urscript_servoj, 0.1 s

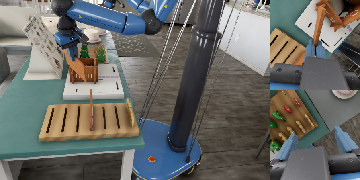R joints 35 -1 117 0 -96 -17, 414 -449 253, 28 -20 -94, -32 -94 10, 94. L joints 8 18 86 20 -109 -55, 527 207 216, -5 -33 -94, -78 -57 25, 7. Torso joints 816. Base. Camera 378 1033 549, -13 -86 -50, -99 10 9
servoj([0.6085, -0.0187, 2.0446, -0.0038, -1.6804, -0.2991]) # right
rq_move(0) # right
servoj([0.1411, 0.3123, 1.5007, 0.3463, -1.8999, -0.9522]) # left
rq_move(236) # left
set_torso([0.816])
set_base([0.000, 0.000, 0.0000])

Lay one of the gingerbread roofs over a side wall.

servoj([0.6095, -0.0193, 2.0454, -0.0029, -1.6805, -0.2998]) # right
servoj([0.0777, 0.3137, 1.5335, 0.4487, -1.9028, -0.7037]) # left
rq_move(234) # left
set_base([0.000, 0.000, 0.0001])
